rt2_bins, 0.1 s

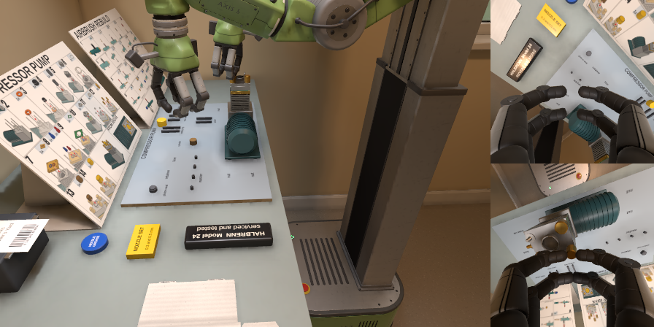R 399 -8 997, 11 -4 -99, 28 96 0, 10, tips 18 -14 131, 18 13 131, -18 7 130, -18 -5 130. L 490 239 1007, 0 0 -100, 65 -76 0, 15, tips 19 15 131, 18 -16 131, -18 -15 130, -18 15 130. Base. Camera 390 846 1278, -4 -83 -55, -100 5 0

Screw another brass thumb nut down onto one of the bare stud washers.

0 126 126 128 128 128 86 255 128 128 128 128 128 128 128 128 128 128 128 128 128 128 128 128 128 128 225 128 128 128 128 128 128 128 128 128 128 128 128 128 128 128
